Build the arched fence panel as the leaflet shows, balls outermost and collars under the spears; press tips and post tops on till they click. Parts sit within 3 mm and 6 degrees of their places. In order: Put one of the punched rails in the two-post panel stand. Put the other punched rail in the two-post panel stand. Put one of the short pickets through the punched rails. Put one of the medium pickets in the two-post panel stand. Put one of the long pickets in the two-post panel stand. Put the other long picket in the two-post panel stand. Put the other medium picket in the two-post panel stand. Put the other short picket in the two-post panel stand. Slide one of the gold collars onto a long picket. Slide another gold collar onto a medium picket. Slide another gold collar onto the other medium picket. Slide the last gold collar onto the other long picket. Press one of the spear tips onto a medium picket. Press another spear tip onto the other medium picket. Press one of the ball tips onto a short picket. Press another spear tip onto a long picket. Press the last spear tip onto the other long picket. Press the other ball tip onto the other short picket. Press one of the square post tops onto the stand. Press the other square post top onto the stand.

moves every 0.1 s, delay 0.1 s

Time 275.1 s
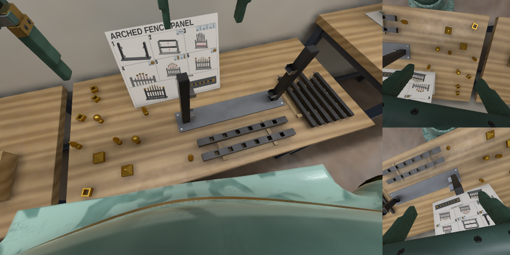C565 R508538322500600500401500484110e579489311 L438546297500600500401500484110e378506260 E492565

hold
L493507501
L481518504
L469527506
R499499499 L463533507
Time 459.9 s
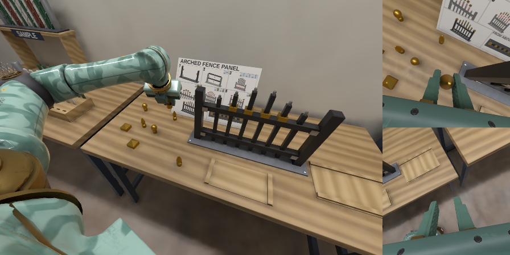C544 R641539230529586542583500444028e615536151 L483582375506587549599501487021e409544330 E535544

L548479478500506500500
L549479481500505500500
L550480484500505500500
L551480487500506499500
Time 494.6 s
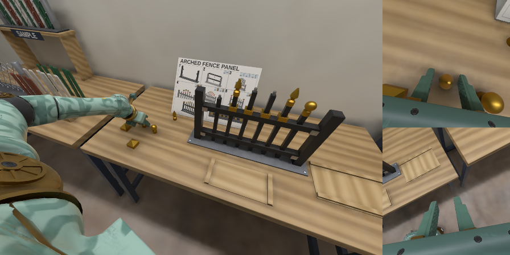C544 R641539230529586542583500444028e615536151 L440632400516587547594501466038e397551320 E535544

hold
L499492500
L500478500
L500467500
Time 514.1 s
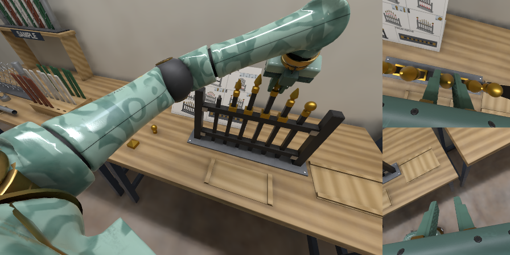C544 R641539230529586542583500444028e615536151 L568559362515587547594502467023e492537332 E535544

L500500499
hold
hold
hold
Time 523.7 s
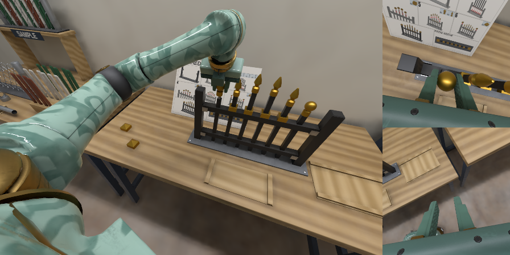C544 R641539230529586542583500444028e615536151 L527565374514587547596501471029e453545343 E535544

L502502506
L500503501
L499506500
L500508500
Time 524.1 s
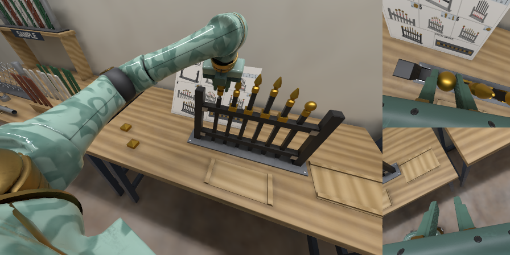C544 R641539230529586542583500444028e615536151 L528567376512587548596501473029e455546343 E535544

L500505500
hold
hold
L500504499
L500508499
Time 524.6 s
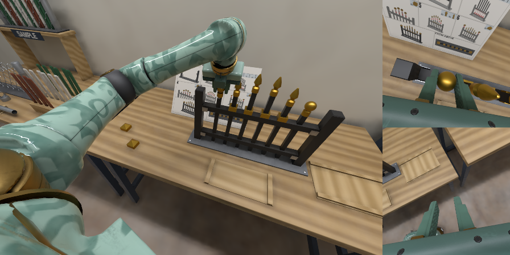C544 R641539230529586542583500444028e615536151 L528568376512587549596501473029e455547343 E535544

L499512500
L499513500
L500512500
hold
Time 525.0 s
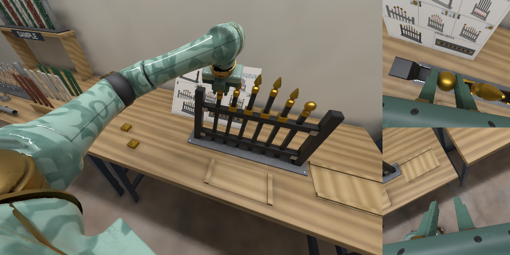C544 R641539231529586542583500444028e615536152 L528571376513586549596501473029e454549343 E535544

L500504501
L500500501
L500499500
hold
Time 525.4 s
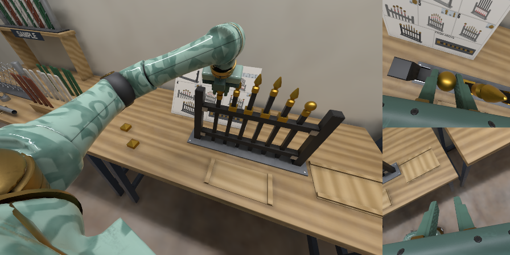C544 R641539230529586542583500444028e615536151 L528571376512587549596501473029e454549343 E535544

hold
hold
L500499500500500500513
hold
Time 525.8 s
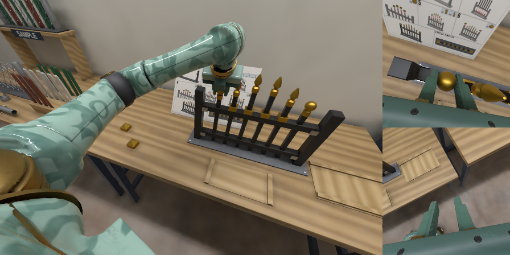C544 R641539230529586542583500444028e615536151 L528571376512587548596501473034e454548343 E535544

hold
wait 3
L494493485500500500516
L486488471
L473489467500495500500
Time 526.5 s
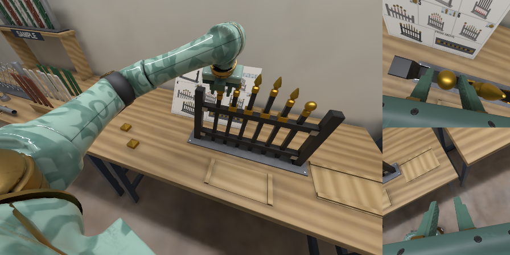C544 R641539230529586542583500444028e615536151 L527570374512587548596501473058e453547343 E535544

L461495473499490501500
L451505486499485501500
L445514499499481500500
L443520506499480500500
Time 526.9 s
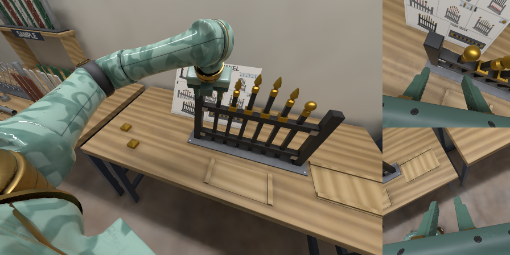C544 R641539230529586542583500444028e615536151 L513568363506586550599501485058e441541343 E535544

L443522507499479501500e459505489
L444523508499479501500
L445524510500479501500
L445526512500480501500
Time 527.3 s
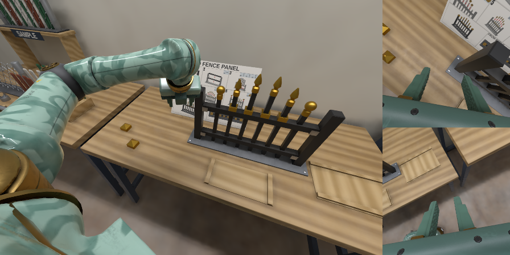C544 R641539230529586542583500444028e615536151 L490576365492587549599501514058e423542338 E535544

L447527513500480500500
L449527514500480500500
L450527516500480500500
L451528518500481501500
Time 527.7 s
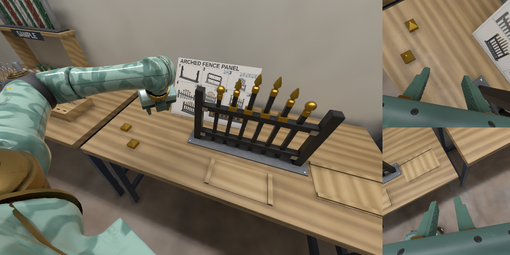C544 R641539230529586542583500444028e615536151 L467588371478587545591501543058e409544330 E535544

L452529519500481500500
L454529520500481500500
L455529521500481500500
L456530523500482500500
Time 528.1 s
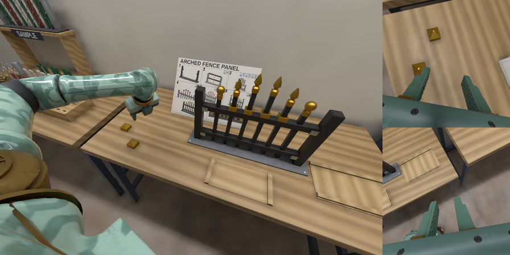C544 R641539230529586542583500444028e615536151 L447600378466587537575501566058e402544325 E535544

L457530524501482500500
L458530524501482500500
L460530524500483500500
L465527522500484500500
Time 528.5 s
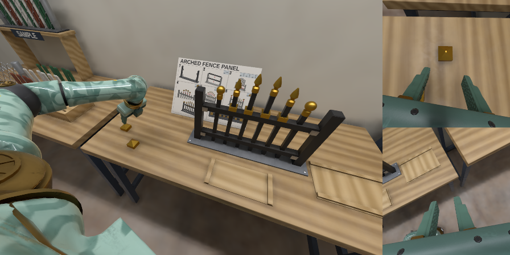C544 R641539230529586542583500444028e615536151 L428613388457586526554501584058e402547324 E535544

L471522518501487500500
L484512510501493500500
L495503503
hold
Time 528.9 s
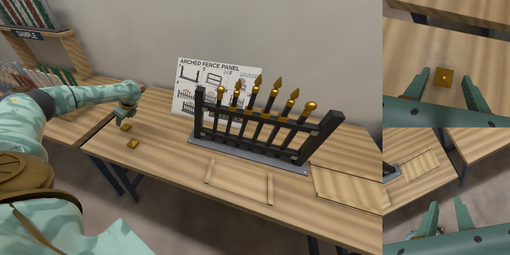C544 R641539230529586542583500444028e615536151 L415622395453586518538502593058e406551327 E535544

L501500500
L501500500500500500500
L501502500
L500511499
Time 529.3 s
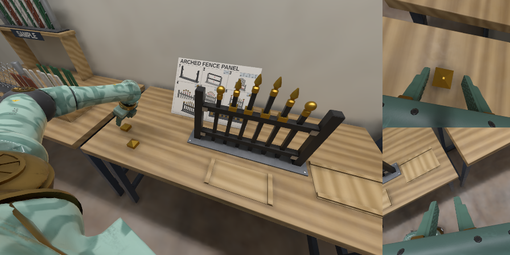C544 R641539230529586542583500444028e615536151 L415622395453586518538501593058e406551327 E535544

L499522498
L499526499
L500524500
L501514500
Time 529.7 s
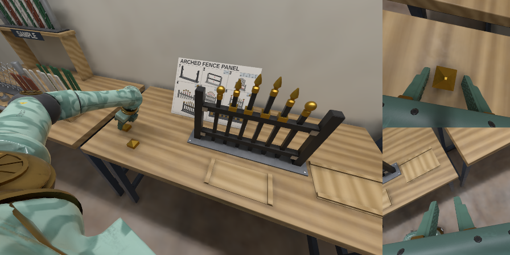C544 R641539230529586542583500444028e615536151 L415630395453586518538502593058e408554327 E535544

L500505499
L500500499
hold
L500499500500500500460
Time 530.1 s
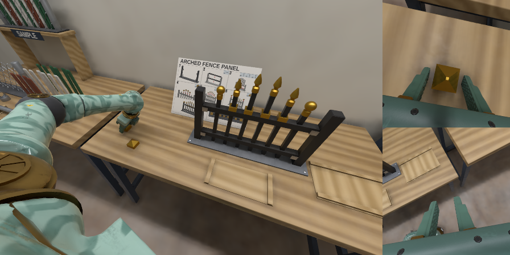C544 R641539230529586542583500444028e615536151 L415634395453586518538501593058e409556328 E535544

L500499500500500500460
L500499500500500500460
L500500500500500500490
L500497500500500500490
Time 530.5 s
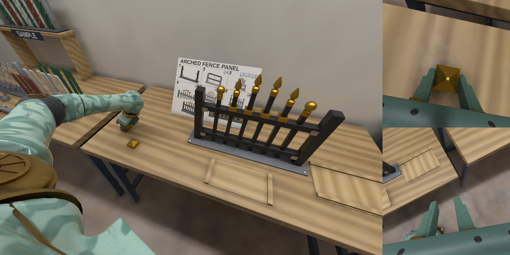C544 R641539230529586542583500444028e615536151 L415634395453586518538501593039e409556328 E535544

L500485500500500500490
L500471500
L499464499
L499466499
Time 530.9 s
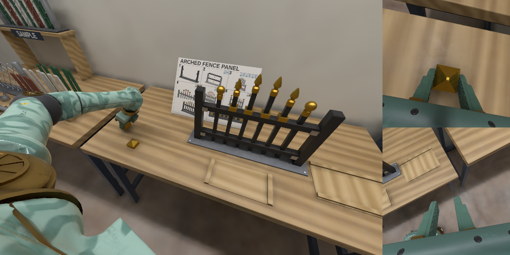C544 R641539230529586542583500444028e615536151 L415628395453586518538501592039e407554327 E535544

L499479500
hold
hold
hold
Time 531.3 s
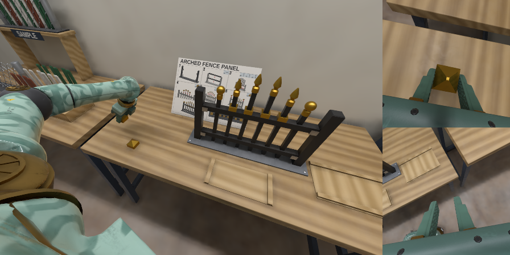C544 R641539230529586542583500444028e615536151 L415619395453586518538501593039e405550326 E535544

hold
hold
L500500499
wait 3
L512491496500506500500
L525481493500513500500
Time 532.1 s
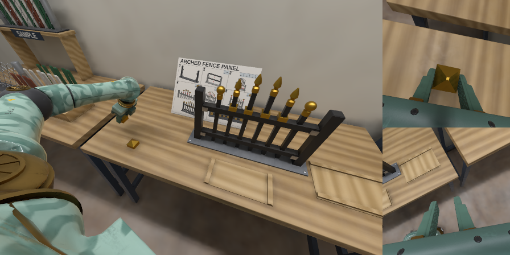C544 R641539230529586542583500444028e615536151 L416619395453586518538502592039e405550326 E535544

L533474491500517500500e494488497
L537472490500519500500
L539471490500520500500
L539471490500520500500
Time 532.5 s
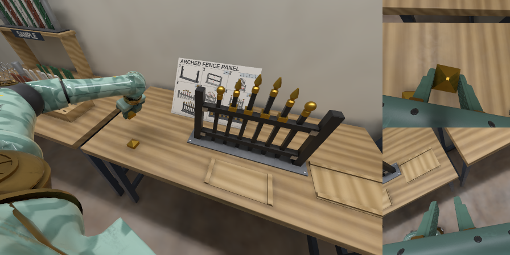C544 R641539231529586542583500444028e615536151 L430608391459586530561501579039e403546325 E535544

L539471489500520500500
L540471489500520499500
L540471489499520499500
L540471489499520500500
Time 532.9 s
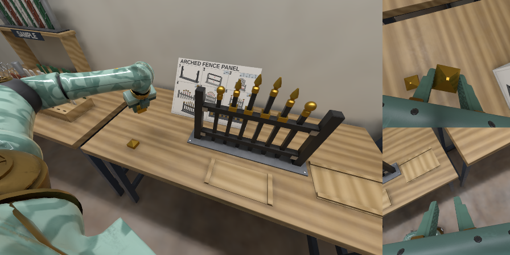C544 R641539230529586542583500444028e615536151 L447596387470586541581501558039e403545326 E535544

L540471489500520500500
L540471489500520500500
L540472488500520500500
L541472488500520500500
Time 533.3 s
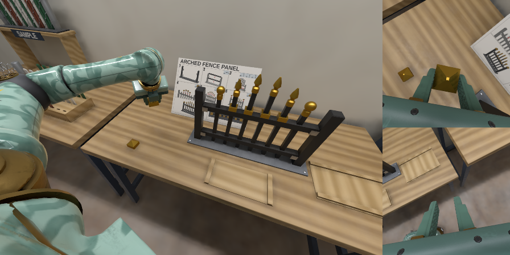C544 R641539230529586542583500444028e615536151 L464584383483587547595501532039e407544329 E535544

L541473488500520500500
L541474487500520500500
L542476487500520499500
L543478487500520499500e521494511
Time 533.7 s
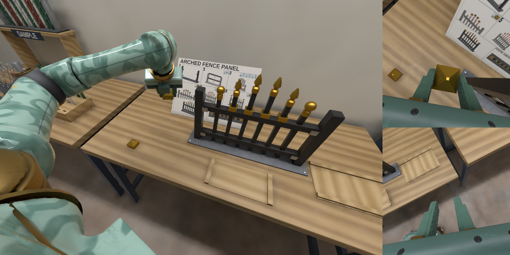C544 R641539230529586542583500444028e615536151 L482573378497587550600502503039e414543334 E535544

L544480486500520500500
L543482485500519500500
L538487487500517499500
L530492490500513499500
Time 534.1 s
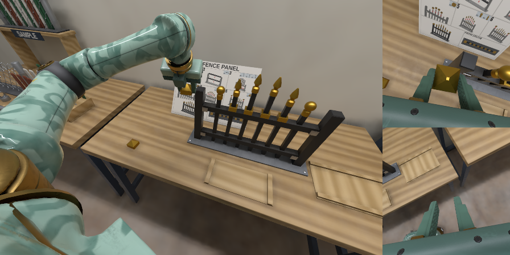C544 R641539231529586542583500444028e615536151 L500565372511587548597502475039e425541339 E535544

L517496494500507500500
hold
L500499499
hold
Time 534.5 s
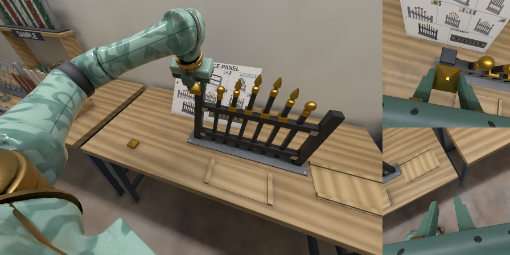C544 R641539231529586542583500444028e615536151 L507564370515587547594501467039e430541340 E535544

L500499502
L505499515
L509500527
L509502526
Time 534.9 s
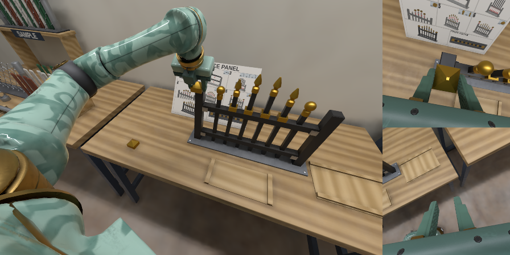C544 R641539231529586542583500444028e615536151 L508564375515587547594501467039e432541341 E535544

L506503518
L502503509
L500504503
L500507500
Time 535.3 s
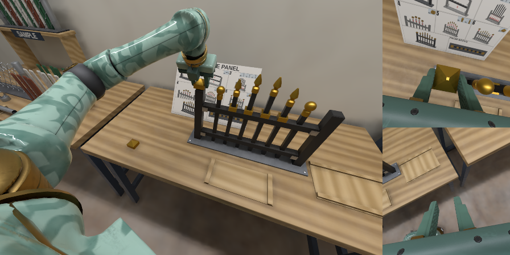C544 R641539230529586542583500444028e615536151 L510566381515587547594501467039e436543342 E535544

L500509499
L500506499
hold
hold
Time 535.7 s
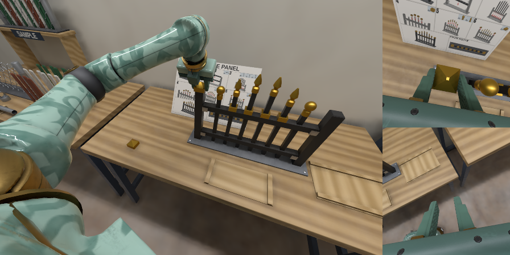C544 R641539230529586542583500444028e615536151 L510568381515587547594501467039e435545341 E535544

L499504500
L499509500
L499511500
L500511499
hold
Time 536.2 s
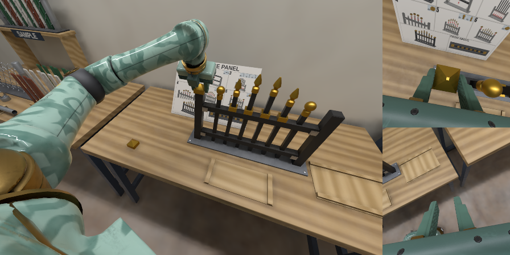C544 R641539231529586542583500444028e615536151 L510570381516586548594501467039e435546341 E535544

hold
L500506500
L500502500
L500499500
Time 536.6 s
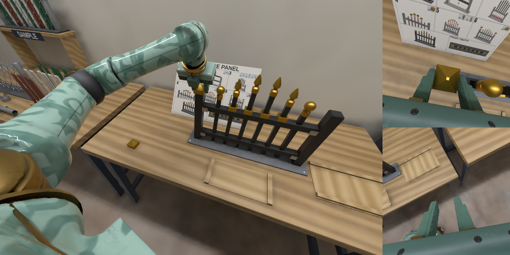C544 R641539231529586542583500444028e615536151 L510571381516586548594501467039e435546341 E535544

L499497500
hold
hold
L499497499499501500517
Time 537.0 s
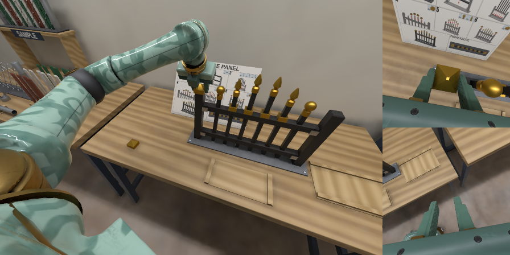C544 R641539230529586542583500444028e615536151 L510570381515586548594501467039e434546341 E535544

hold
L500498499
hold
hold
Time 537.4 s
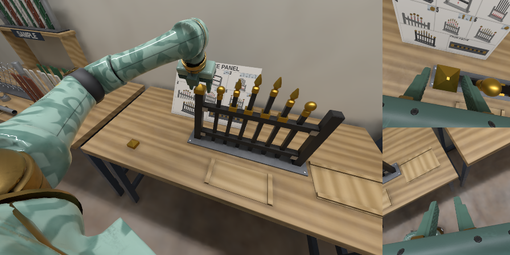C544 R641539231529586542583500444028e615536151 L510570381516587547594501466056e435545341 E535544

hold
L495494487
L489489474500500500503
L479491467
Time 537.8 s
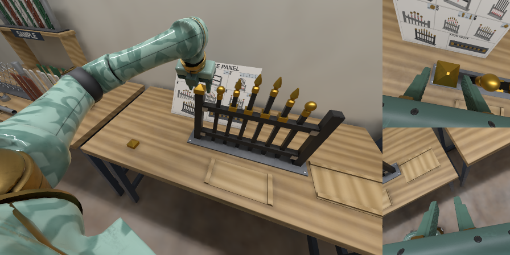C544 R641539230529586542583500444028e615536151 L509568377516587547594501466056e434545341 E535544

L471499468500500500500
L464515480
L460528494499501500500
L458534501
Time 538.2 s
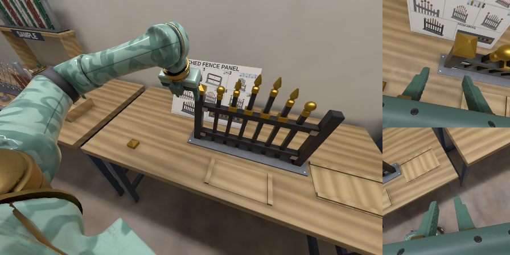C544 R641539231529586542583500444028e615536151 L497571367516587547594501466059e421543337 E535544

L459534501500501500500
L459533500500502500500
L459533500
L459533501500501500500
